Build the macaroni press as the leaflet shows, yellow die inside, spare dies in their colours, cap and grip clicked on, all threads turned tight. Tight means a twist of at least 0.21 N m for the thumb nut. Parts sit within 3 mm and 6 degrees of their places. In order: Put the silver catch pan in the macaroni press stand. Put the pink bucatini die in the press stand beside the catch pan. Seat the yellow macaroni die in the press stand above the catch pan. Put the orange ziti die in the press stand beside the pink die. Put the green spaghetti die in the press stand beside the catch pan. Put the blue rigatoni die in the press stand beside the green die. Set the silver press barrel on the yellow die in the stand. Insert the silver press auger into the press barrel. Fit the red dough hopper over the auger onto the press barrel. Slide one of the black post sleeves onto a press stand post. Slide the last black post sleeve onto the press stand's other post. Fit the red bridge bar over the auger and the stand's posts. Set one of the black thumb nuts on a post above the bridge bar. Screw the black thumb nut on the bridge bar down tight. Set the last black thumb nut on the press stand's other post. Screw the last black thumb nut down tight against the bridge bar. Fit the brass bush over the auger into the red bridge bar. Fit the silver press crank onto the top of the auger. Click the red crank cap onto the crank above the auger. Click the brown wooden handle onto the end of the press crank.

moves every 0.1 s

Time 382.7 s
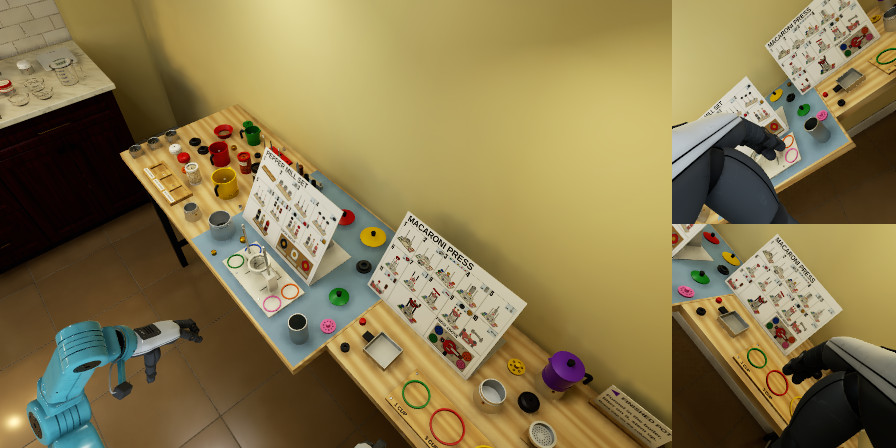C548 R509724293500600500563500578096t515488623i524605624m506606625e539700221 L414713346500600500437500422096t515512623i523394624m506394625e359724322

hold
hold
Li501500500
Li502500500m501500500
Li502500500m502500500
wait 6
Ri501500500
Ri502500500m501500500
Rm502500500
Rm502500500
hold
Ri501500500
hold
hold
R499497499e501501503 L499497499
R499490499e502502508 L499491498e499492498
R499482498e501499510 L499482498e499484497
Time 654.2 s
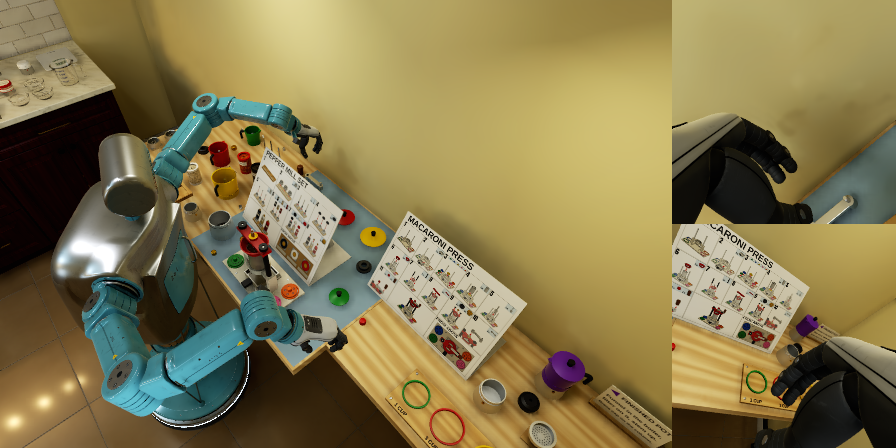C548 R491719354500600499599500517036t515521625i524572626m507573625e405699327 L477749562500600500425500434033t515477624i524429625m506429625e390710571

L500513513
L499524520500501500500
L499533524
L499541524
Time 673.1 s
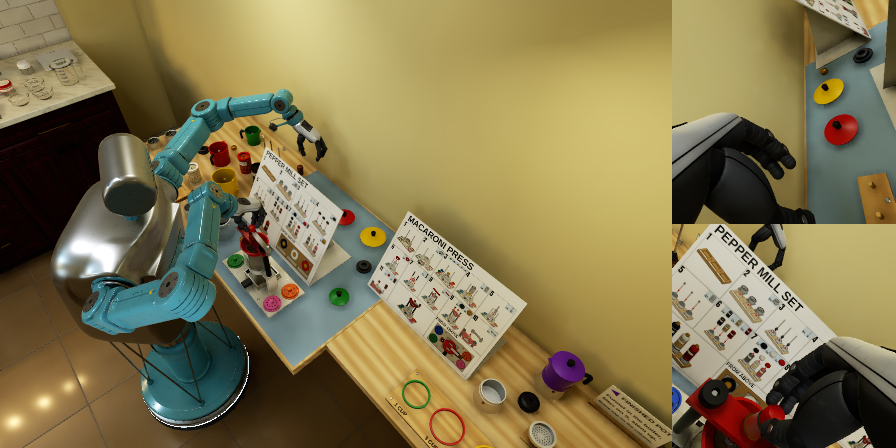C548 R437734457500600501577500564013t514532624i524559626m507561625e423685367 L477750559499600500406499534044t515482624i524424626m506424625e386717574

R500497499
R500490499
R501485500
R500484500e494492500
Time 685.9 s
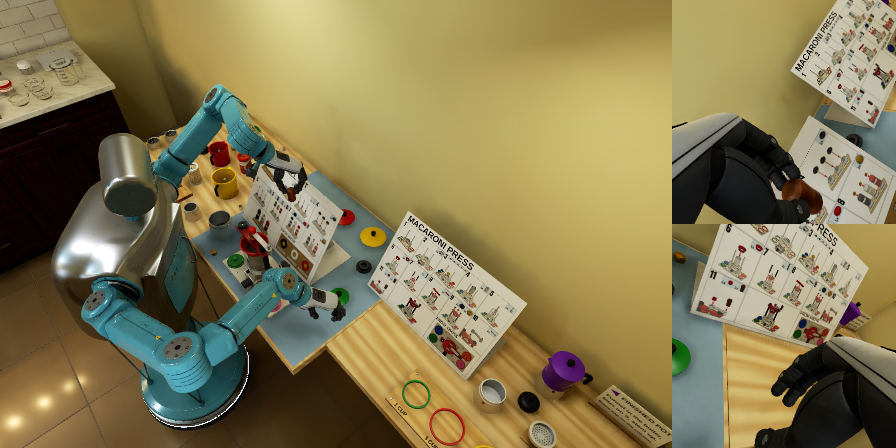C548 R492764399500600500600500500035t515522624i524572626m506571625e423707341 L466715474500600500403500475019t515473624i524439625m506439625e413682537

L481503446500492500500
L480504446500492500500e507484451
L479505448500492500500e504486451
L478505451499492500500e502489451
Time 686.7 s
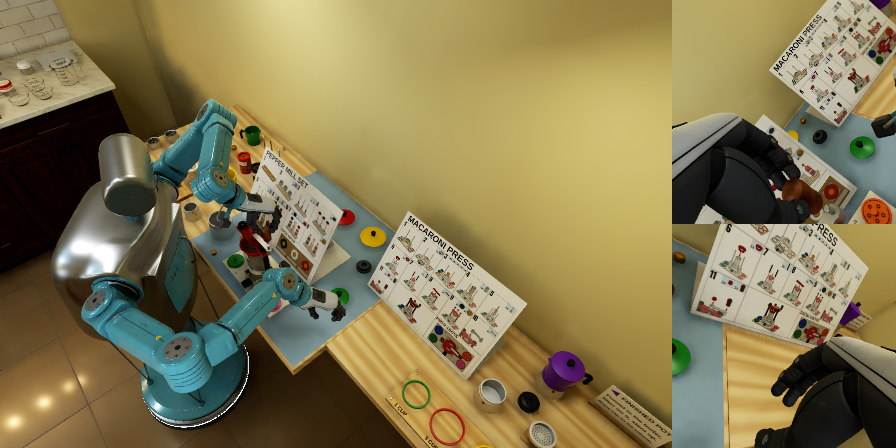C548 R492764399500600500600500500035t515522624i524572626m506571625e423707341 L452719440501600500409501458019t515473624i524439625m506439625e416673502

hold
hold
hold
hold
L500507500500500501500
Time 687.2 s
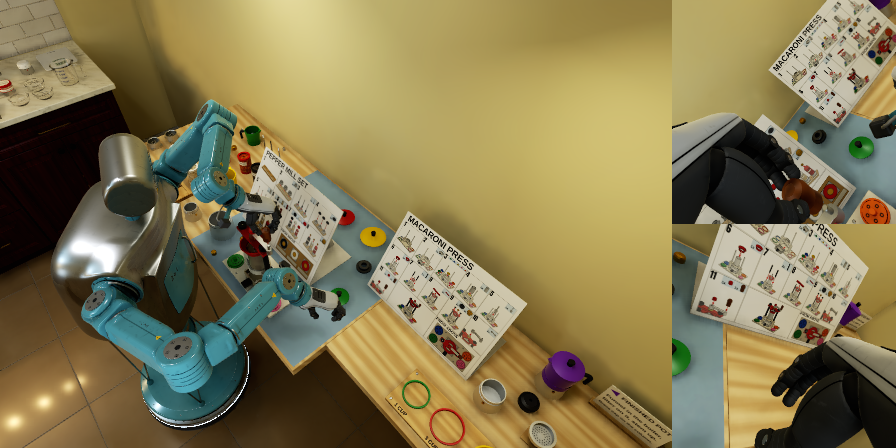C548 R492764399500600500600500500035t515522624i524572626m506571625e423707341 L452719440501600500409500458019t515473624i524439625m506439625e416673502

L501514500
L501515500
L500511500
L500508500
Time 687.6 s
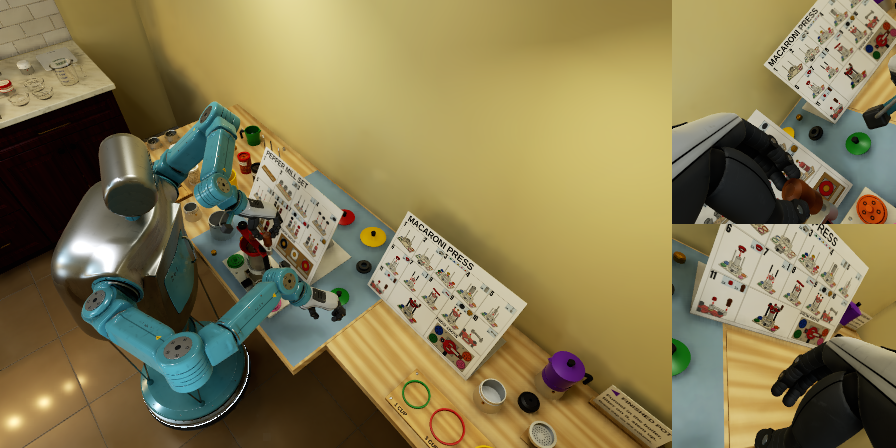C548 R492764399500600500600500500035t515522624i524572626m506571625e423707341 L452724440500600500409500458019t515473624i524439625m506439625e418675502

L500507500
L500508500
L500508500
L500505500
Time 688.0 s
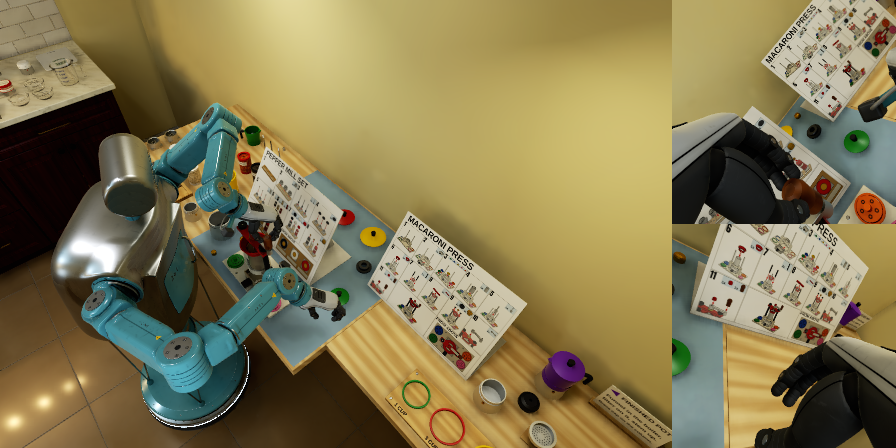C548 R492764399500600500600500500035t515522624i524572626m506571625e422707341 L452727440500600500409500458019t515473624i524439625m506439625e419676502

hold
hold
L500504500t501487497i499507498m500505498
L500508500t502477493i498512496m500510496
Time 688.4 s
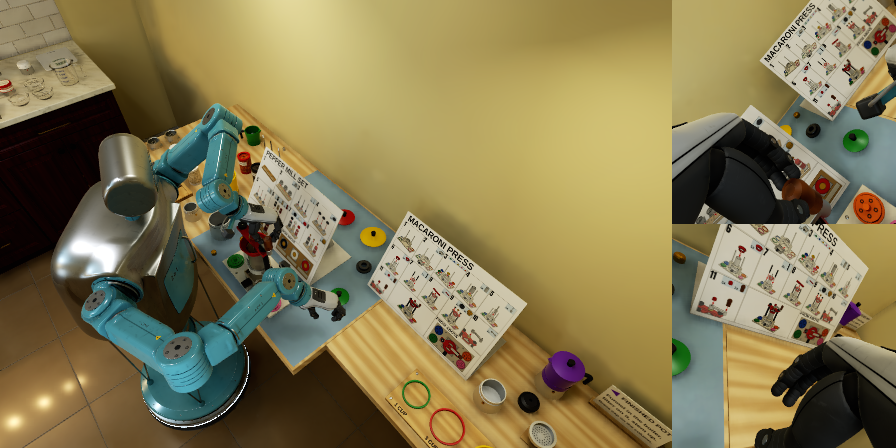C548 R492764399500600500600500500035t515522624i524572626m506571625e422707341 L452729440500600500409500458019t515472624i524439625m506439625e419677502

L499510500t503469488i498516494m499514494
L499509500
L499510500t503469488i497517494m499516493e500500499
L500512501
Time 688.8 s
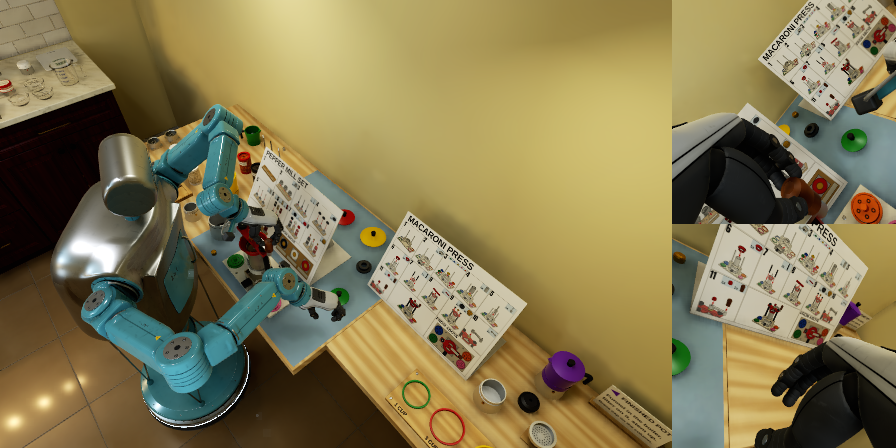C548 R492764399500600500600500500035t515522624i524572626m506571625e422707341 L452731440501600499409500458016t515470624i525440625m506438625e420677502

L499511501t503471489
Lt504470488
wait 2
L499506501t503472489i496515494m499515493
L499501501t503476491i496513495m500513494
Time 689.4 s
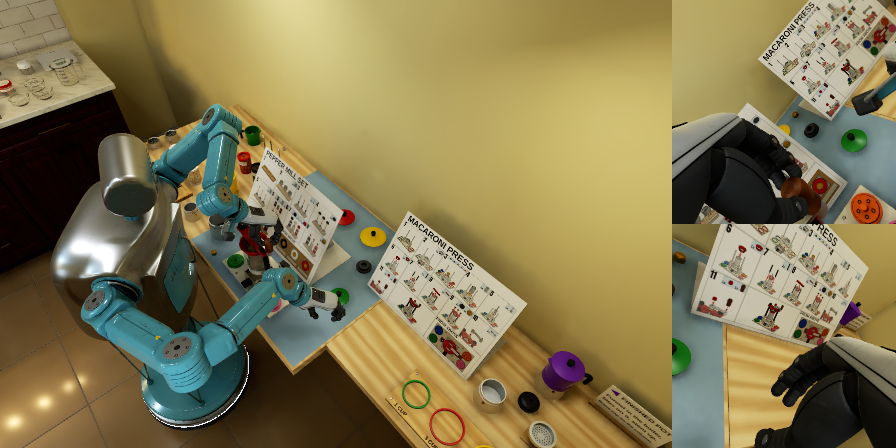C548 R492764399500600500600500500035t515522624i524572626m506571625e423708341 L452730440500600499409500458016t515470624i525440626m506438625e419677502

L499496501t503479493i497512496m500512495
L499492501t502481494i497511496m500511495
L499492501t502482495m499510496
L500496500t502483495i498510497
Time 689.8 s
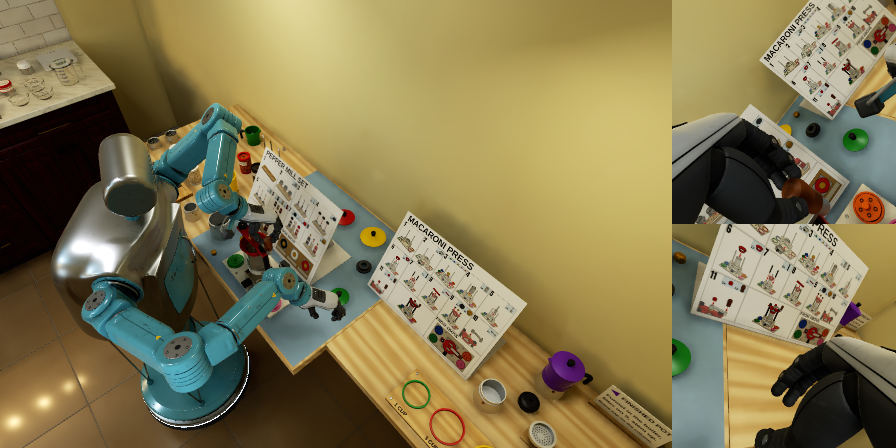C548 R492764399500600500600500500035t515522624i524572626m506571625e423707341 L452728440500600500409500458017t514471624i524440625m506438625e419676502

Li498509497m500509496
Lt503483495
Li498508497
L500501499m500508497
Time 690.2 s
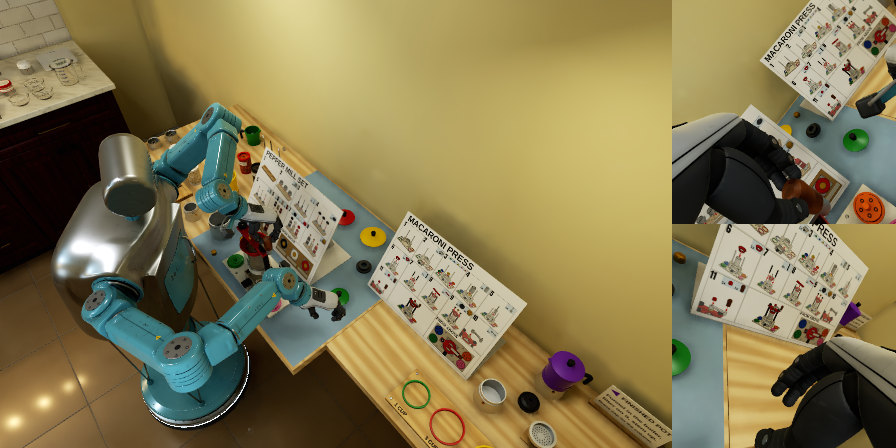C548 R492764399500600500600500500035t515522624i524572626m506571625e422707341 L452728440500600500409500458017t514472624i524440625m506439625e419676502

L499504498
L498505498
L499504499
hold
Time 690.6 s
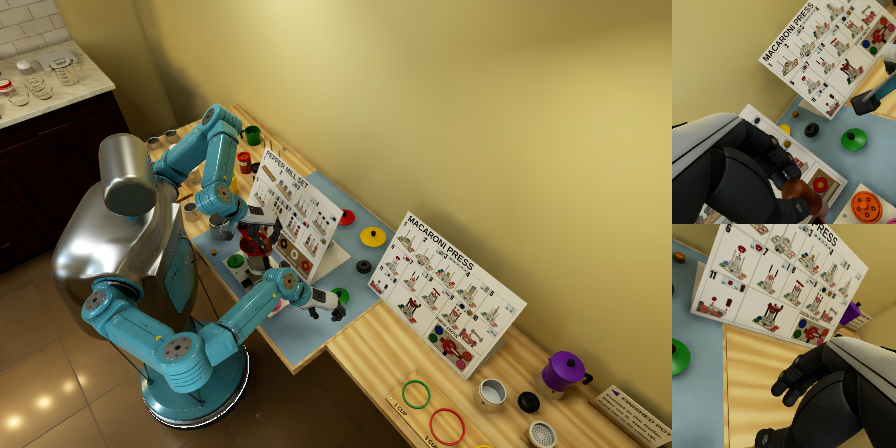C548 R492764399500600500600500500035t515522624i524572626m506571625e422707341 L452729440500600500409500458018t514471624i524440625m506438626e419677501

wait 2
Lt501492498i499504499m500504498
Lt499500500i500501500m500501500
Lt500501500i500499500m500499500
Lt500502500i500499500m500498500
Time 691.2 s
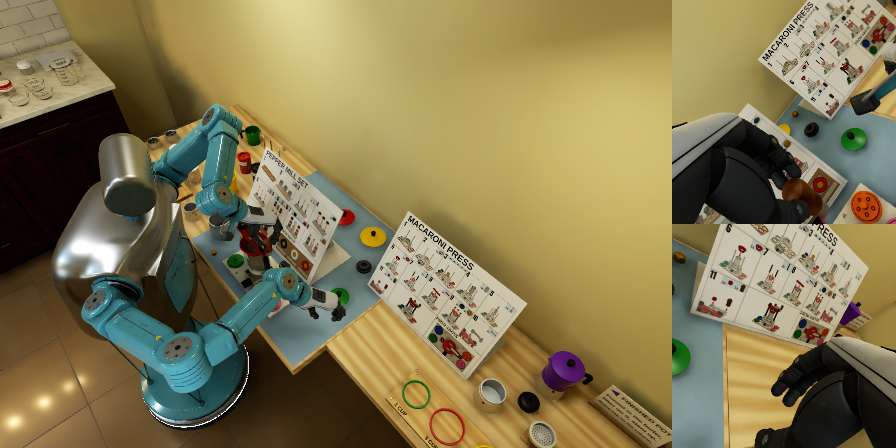C548 R492764399500600500600500500035t515522624i524572626m506571625e422707341 L452730440500600500409500458020t514473624i525438626m506437626e419677501

Lt500502500i500498500m500498500
Lt500502500i500497500m500497500
Lt500507500i500489499m500491500
Lt501510500i499487499m500488499
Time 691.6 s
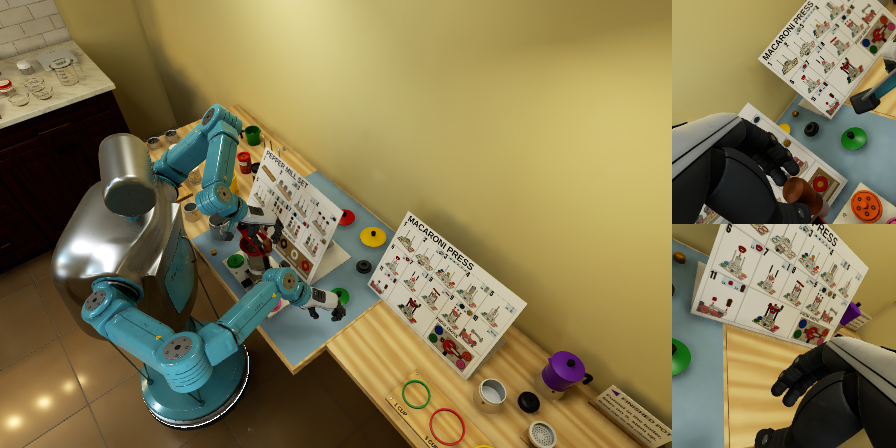C548 R492764399500600500600500500035t515522624i524572626m506571625e423707341 L451730440500600500409500458032t514478624i525431625m506431626e419677502

Lt501507500
Lm500495500
hold
hold
L500495500
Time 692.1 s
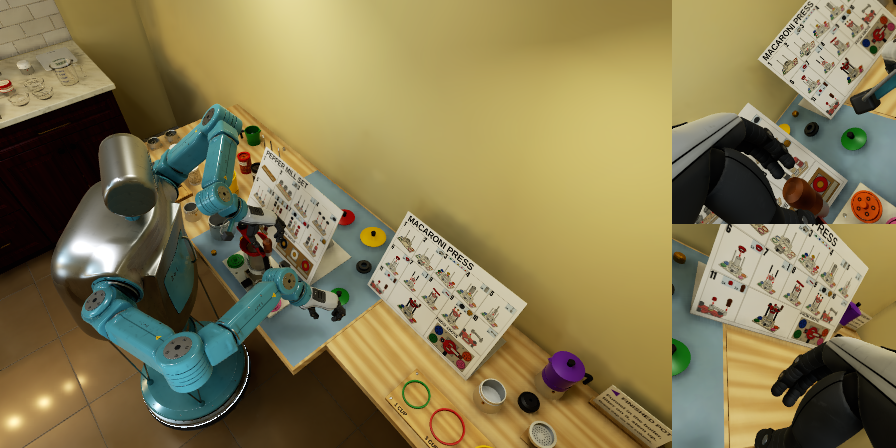C548 R492764399500600500600500500035t515522624i524572626m506571625e422707341 L451730440500600500409500458045t515483624i524423625m506423625e419677502

L500487500
L499483502t500505500i500495500m500495500
L499485506500501500500t500508500i500492500m500492500
L498488515500503500500
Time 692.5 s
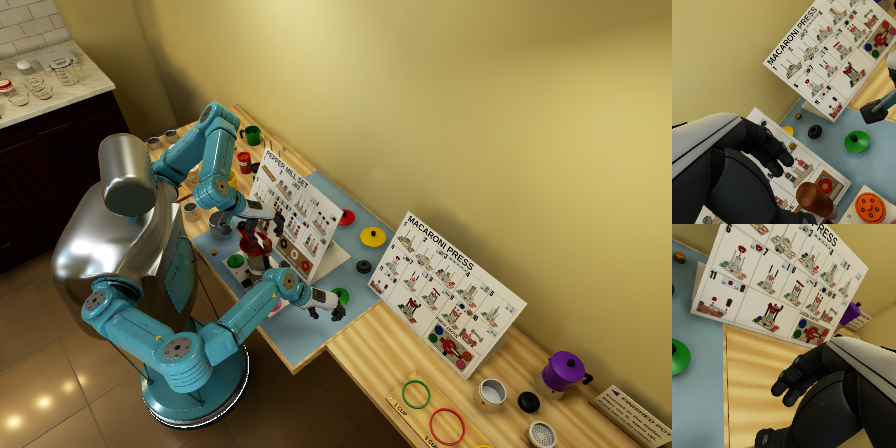C548 R492764399500600500600500500035t515522624i524572626m506571625e422707341 L451724441500600500409500458053t515487624i524419625m506419625e418675503

L495491529500505500500
L493493542500507500500e491499547
L492495552500508500500e487503557
L491496556500509500500e484509562
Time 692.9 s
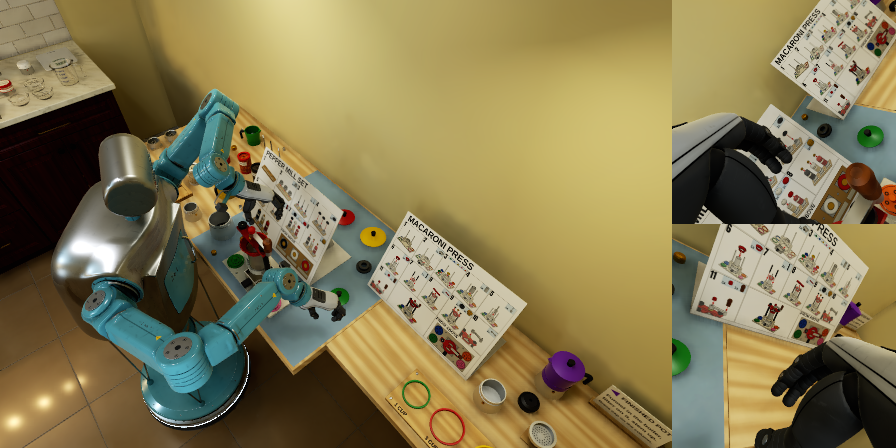C548 R492764399500600500600500500035t515522624i524572626m506571625e423708341 L449721457500600499406500467060t515491624i524416625m506416625e414675521

L491497557500510500500e481515563
L491498557501510501500e477519561
L490499557501510501500
L490500557501509500500
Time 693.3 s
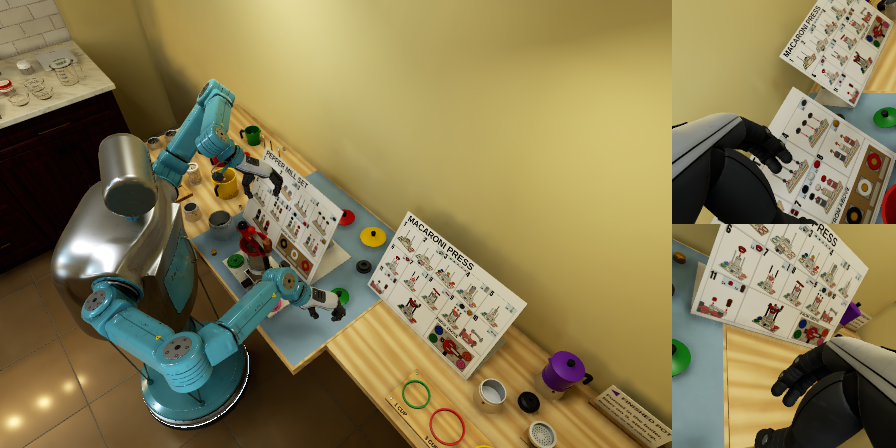C548 R492764399500600500600500500035t515522624i524572626m506571625e422707341 L445720480500600499402500481060t515491624i524416625m506416625e405683547

L491500557500509500500
L491500557500509501500
L491501555501509501500
L492501547501508500500
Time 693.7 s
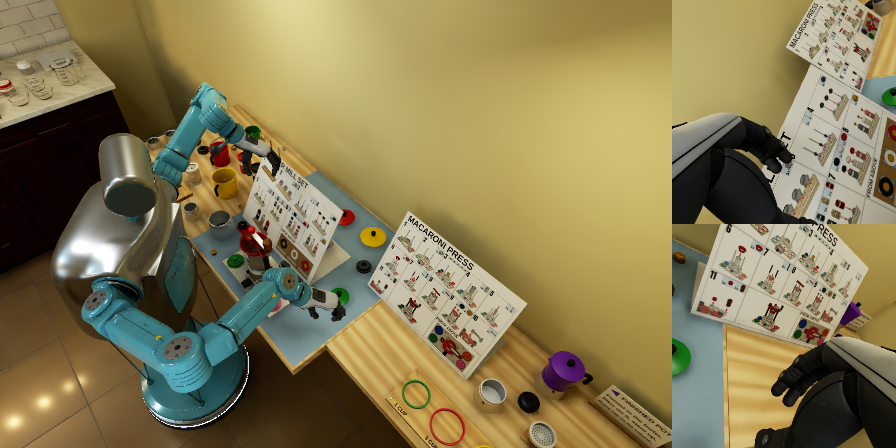C548 R492764399500600500600500500035t515522624i524572626m506571625e422707341 L441720504500600499400500494060t515491624i524416625m506416625e391698567

L494501535501506500500
L497500521
L499500509500501501500
hold
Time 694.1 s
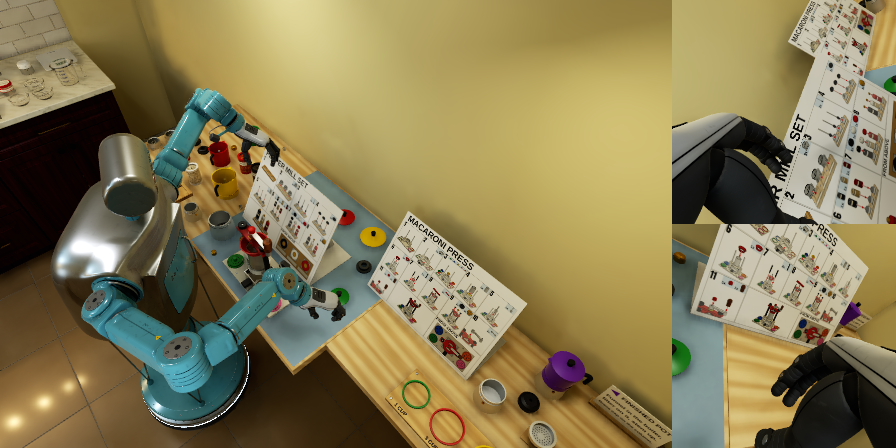C548 R492764399500600500600500500035t515522624i524572626m506571625e422707341 L440720514500600499400500500060t515491624i524416625m506416625e384706572

hold
hold
hold
hold
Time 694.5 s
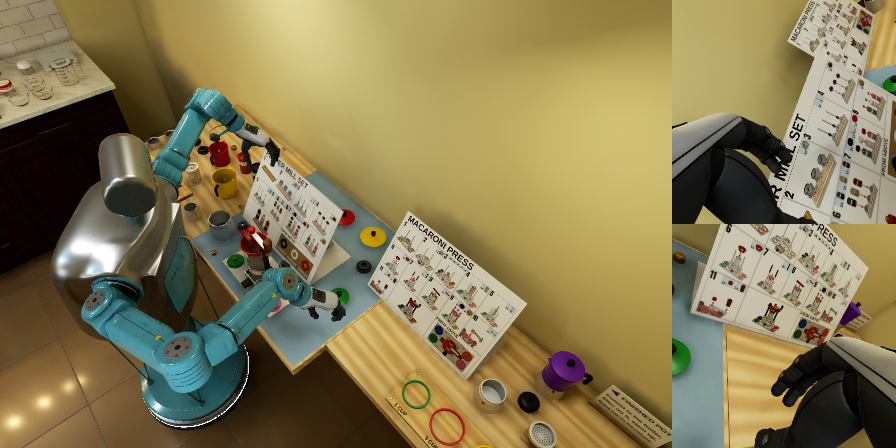C548 R492764399500600500600500500035t515522624i524572626m506571625e422707341 L440720514499600499400499500060t515491624i524416625m506416625e384705572

hold
hold
hold
hold
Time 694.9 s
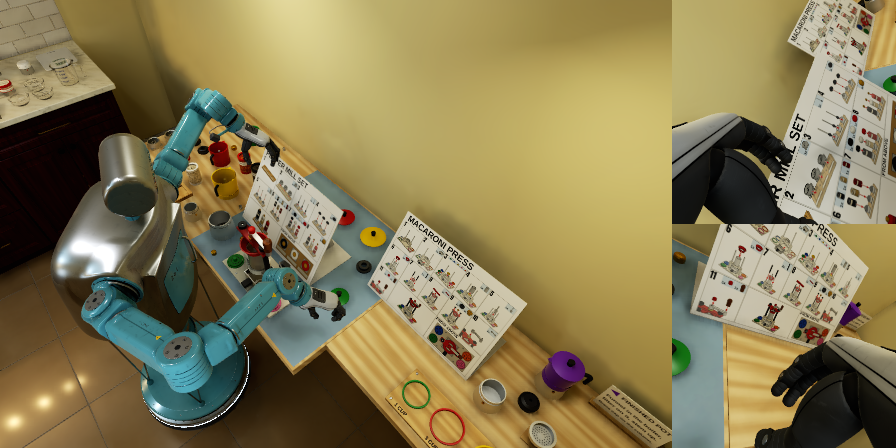C548 R492764399500600500600500500035t515522624i524572626m506571625e423707341 L440720514499600499400499500060t515491624i524416625m506416625e384705572

done
